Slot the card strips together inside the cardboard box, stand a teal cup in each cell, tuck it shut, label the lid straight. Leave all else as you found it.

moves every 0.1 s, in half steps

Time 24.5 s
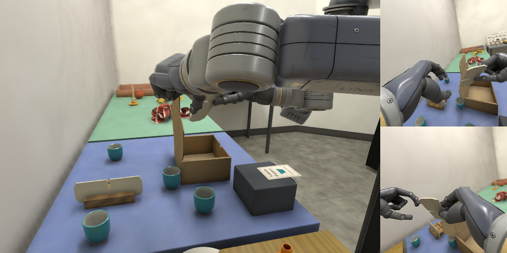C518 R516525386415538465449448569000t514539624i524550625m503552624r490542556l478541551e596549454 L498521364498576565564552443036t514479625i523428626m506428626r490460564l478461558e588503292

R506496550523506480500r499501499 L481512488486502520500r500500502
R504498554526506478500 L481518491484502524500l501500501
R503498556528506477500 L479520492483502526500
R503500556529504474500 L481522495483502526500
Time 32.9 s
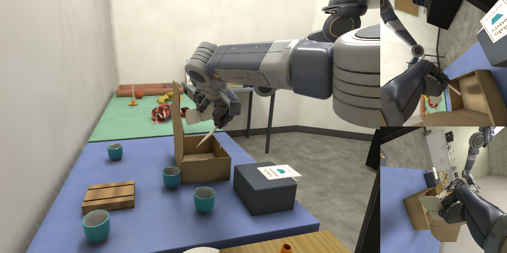C518 R509550461468576444562472427000t515539624i524550626m505552625r490543556l478541551e578531491 L521549413473583549415503447000t514455622i525450626m506452623r489457556l478458551e553504314

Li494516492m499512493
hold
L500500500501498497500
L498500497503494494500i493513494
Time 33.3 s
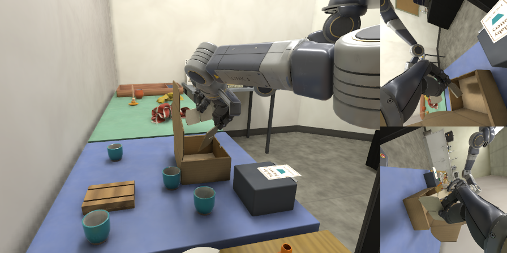C518 R509550461468576444562472427000t515539624i524550626m505552625r490543556l478541551e578531491 L521549413474583549416505446000t515454622i527451625m506452623r489457556l478458551e553504314

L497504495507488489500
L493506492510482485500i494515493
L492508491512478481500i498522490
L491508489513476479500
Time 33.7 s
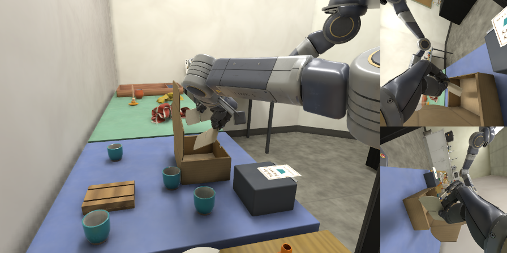C518 R509550461468576444562472427000t515539624i524550626m505552625r490543556l478541551e578531491 L519551411477582552426520436000t515455622i524448626m506453623r489457556l478458551e557509312

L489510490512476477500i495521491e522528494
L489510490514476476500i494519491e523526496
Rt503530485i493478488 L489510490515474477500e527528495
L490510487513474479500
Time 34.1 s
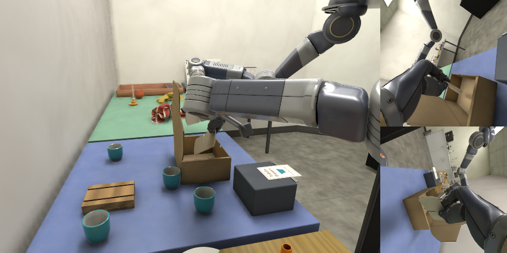C518 R509550461468576444562472427000t515539624i524550625m505553625r490543556l478541551e578531491 L516553409481581556445539426000t515455622i524448626m506453623r489457556l478458551e563515311

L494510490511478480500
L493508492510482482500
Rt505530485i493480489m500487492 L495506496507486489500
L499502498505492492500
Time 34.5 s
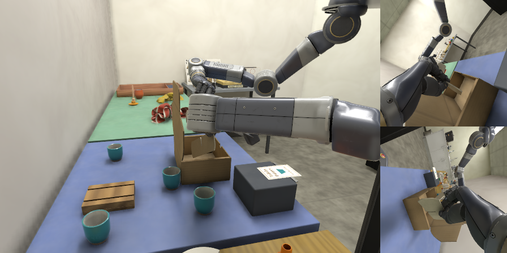C518 R509550461468576444562472427000t514539624i524549625m501552625r490543556l478541551e578531491 L515555408483579559459549423000t515455622i524448626m506453623r489457556l478458551e568521310

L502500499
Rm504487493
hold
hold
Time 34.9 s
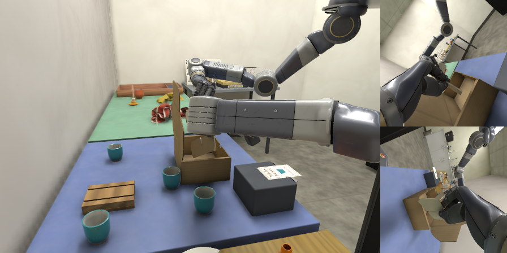C518 R509550461468576444562472427000t514539624i524549625m501552625r490543556l478541551e578531491 L515555408484578560460550423000t515455622i524448626m506453623r489457556l478458551e569521311

R501500495497502499500 L502500499
R502500487492504498500 L502504499
R504502479487508498500 L500508500498502501500
R502502471482512497500 L500510500498504501500
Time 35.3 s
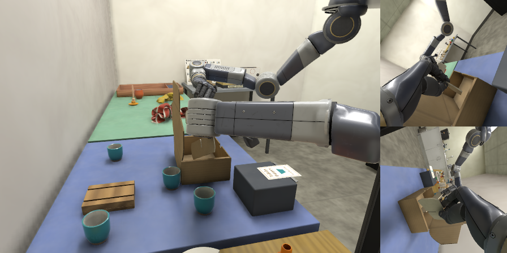C518 R509550457466572440558466426000t514539624i524549625m502552625r490543556l478541551e579533490 L514556407484579559459550423000t515455622i524448626m506453623r489457556l478458551e569522311

R500502461476516495500i493479489m503486492 L500512500498504501500
R501502455474518495500 L503512501
R502504452472518496500m502487493 L503510501499502503500
R501504451472518496500i494480489m498490495 L502508499
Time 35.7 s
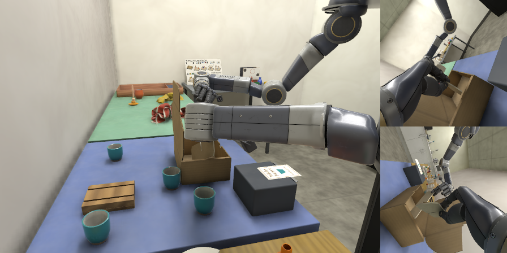C518 R508551447460561431546449428000t512539624i523547625m509553625r490543556l478541551e584540484 L514559407484579559457549424000t515455622i524448626m506453623r489457556l478458551e568522312

R502504452474518495500
R503506454476518495500 L501502502
R504510456480514498500t509531485i495482490m497486492 Le493494500
R504512460485510497500 L503500501
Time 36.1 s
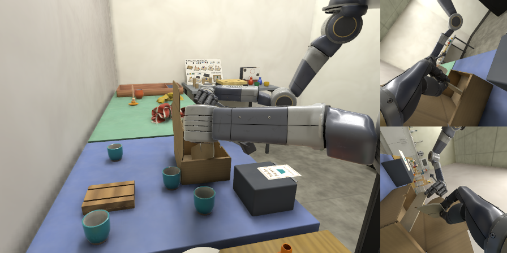C518 R508552436454551427536436432000t511539624i523547625m504554626r490543556l478541551e592546477 L514560407484579559457549424000t515455622i524448626m506453623r489457556l478458551e568522312

R506512466490506499500t510531485m499485491
R506510475
R504508484
R503506489
